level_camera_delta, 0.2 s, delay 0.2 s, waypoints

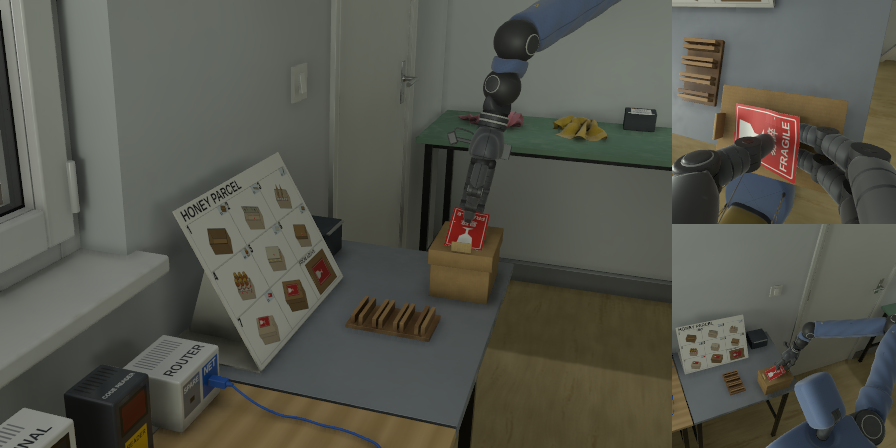R 291 507 1522, -20 96 -19, 22 23 95, 20, tips 0 -22 176, 15 21 178, -15 20 178. Base. Camera 661, 1 33 94, 100 -2 0

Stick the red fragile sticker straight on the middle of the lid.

R500499500500501497499t500500500i500499501m500500500 B500500500
